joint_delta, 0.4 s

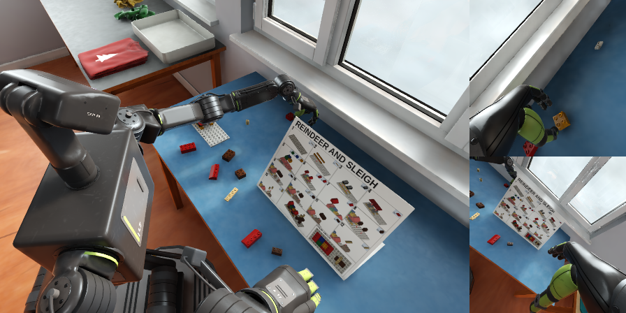R joints 107 72 -69 121 103 -84 19, 382 -244 337, 0 0 -100, 83 56 0, 96, tips 15 -12 123, 21 106 124, 4 106 125, -13 107 122, -28 104 102. L joints 60 39 -28 41 48 -60 -8, 657 494 62, 1 0 -100, -99 -13 -1, 43, tips 15 -18 124, 24 -76 125, 6 -76 125, -10 -41 66, -21 -39 60. Torso joints 326. Base. Camera 316 -372 875, 3 66 -75, 100 -8 -2

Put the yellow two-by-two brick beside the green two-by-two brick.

L475487504484504534484499t500500500m500500500r500500499l500500500 B500500500
